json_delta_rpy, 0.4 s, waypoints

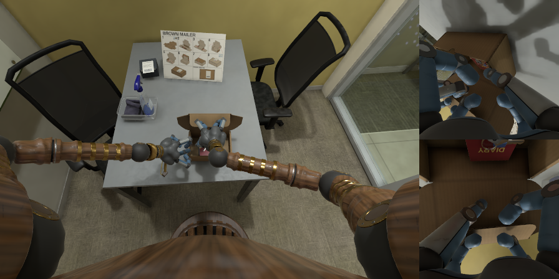R 626 5 153, 82 14 -55, 31 70 64, 33, tips 0 -19 187, 34 0 132, 0 34 132, -35 1 132. L 526 117 88, 36 -62 -70, -35 61 -71, 13, tips 0 -2 178, 35 0 132, 0 -34 132, -34 0 132. Base. Head 0 62. Camera 98 1 1006, 47 0 -88, 0 -100 0

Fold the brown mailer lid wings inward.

{"right": {"position": {"x": -16.8, "y": -0.2, "z": 42.5}, "rotation": {"roll": 0.1, "pitch": 1.2, "yaw": 0.2}, "grip": 0.07, "thumb": {"thumb_x": 0.0, "thumb_y": 18.3, "thumb_z": -7.2}, "index": {"index_x": -0.8, "index_y": -0.2, "index_z": 0.0}, "middle": {"middle_x": 0.0, "middle_y": 0.1, "middle_z": -0.1}, "ring": {"ring_x": 1.0, "ring_y": -1.4, "ring_z": 0.6}}, "left": {"position": {"x": -0.1, "y": 1.4, "z": -4.1}, "rotation": {"roll": 0.3, "pitch": 0.2, "yaw": 0.1}, "grip": 0.16, "thumb": {"thumb_x": 0.0, "thumb_y": 17.5, "thumb_z": 8.0}, "index": {"index_x": 0.1, "index_y": 0.0, "index_z": -0.1}, "middle": {"middle_x": 0.0, "middle_y": -0.1, "middle_z": -0.1}, "ring": {"ring_x": 0.9, "ring_y": -0.1, "ring_z": 0.4}}, "base": {"forward": 0.4, "left": 0.0, "turn_left": 0.0}}
